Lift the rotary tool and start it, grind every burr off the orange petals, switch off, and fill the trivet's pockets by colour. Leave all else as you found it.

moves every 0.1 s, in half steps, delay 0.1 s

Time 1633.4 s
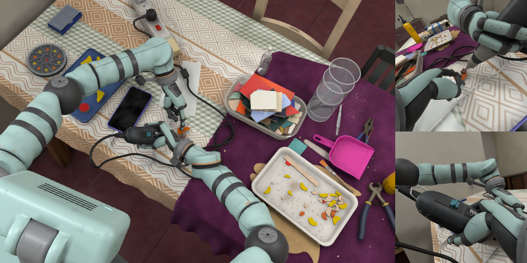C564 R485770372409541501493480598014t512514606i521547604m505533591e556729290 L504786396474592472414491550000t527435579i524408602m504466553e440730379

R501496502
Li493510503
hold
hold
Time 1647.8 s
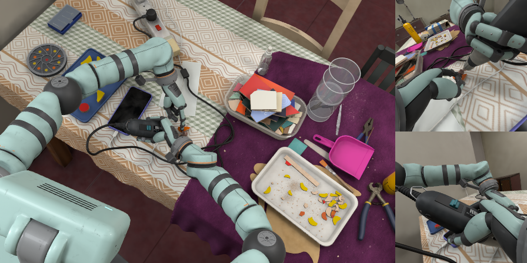C564 R486770378409540512505481598014t512514606i521547604m505533591e555732289 L504786396474592472414491550000t527435579i524408602m504466553e440730379

R500496500
hold
Li493512503
hold
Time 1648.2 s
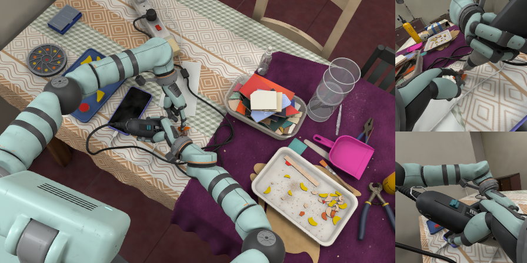C564 R486770378409540513505481598014t512514606i521547604m505533591e555732289 L504786396473592472414490550000t527435579i524408601m504466553e440730379

hold
R500496500
Li494512504
hold
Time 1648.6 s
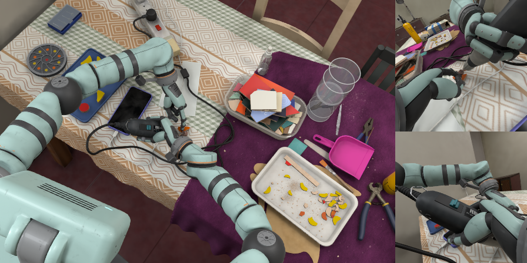C564 R486770378409540513505481598014t512514606i521547604m505533591e555732289 L504786396473592472414490550000t527435579i524408601m504466553e440730379

R501496502
R501496502502500499500 Li494511504
hold
R500496500500500500500
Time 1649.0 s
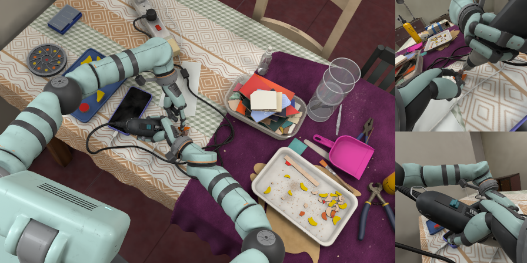C564 R486770378410541513505480598014t512514606i521547604m505533591e555732289 L504786396474592472414491550000t527435579i524408602m504466553e440730379

Li494510503
hold
hold
R500496500500500500500
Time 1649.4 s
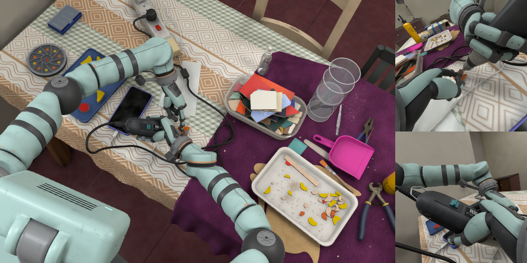C564 R486770378410541513506480598014t512514606i521547604m505533591e555732289 L503786396474592472414491550000t527435579i524408602m504466553e440730379

hold
hold
hold
R501498502 Li494510502
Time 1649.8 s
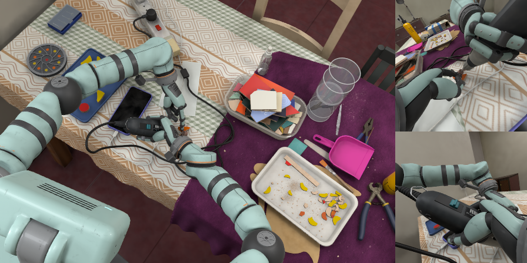C564 R486770378410540514506481598014t512514606i521547604m505533591e555733289 L503786396474592472414491550000t527435579i524408602m504466553e440730379

R501498502502500499500
hold
R500496500500500500500 Li493511502
hold
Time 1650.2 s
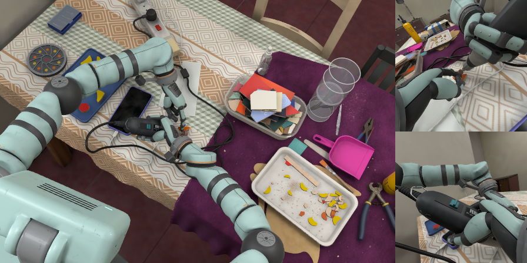C564 R486770379410541514507480598014t512514606i521547604m505533591e555733289 L503786396474592472414491550000t527435579i524408602m504466553e440730379

hold
Li494510503
hold
R500496500499500498500
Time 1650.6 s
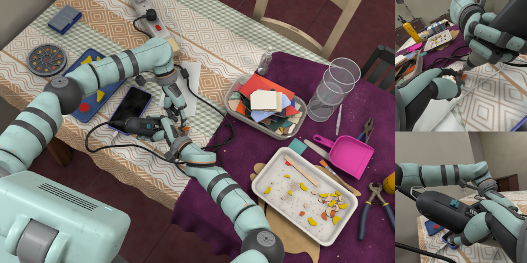C564 R486770379410541514507480598014t512514606i521547604m505533591e555733289 L504786396473592472414490550000t527435579i524408601m504466553e440730379

hold
R501498502500500500500
hold
Li494511504
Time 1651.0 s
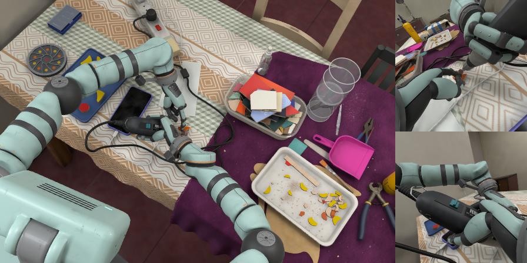C564 R486770379410541515507481598014t512514606i521547604m505533591e555733289 L503786396473592472414490550000t527435579i524407601m504466553e440730379

hold
Li493512504
hold
R500496500502500499500
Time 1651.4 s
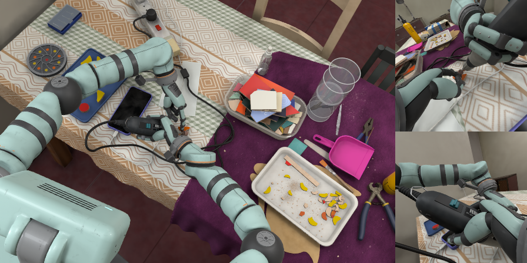C564 R486770379410541515508481598014t512514606i521547604m505533591e555733289 L503786396474592472414490550000t527435579i524407602m504466553e440730379

hold
R500496500500500500500
hold
hold
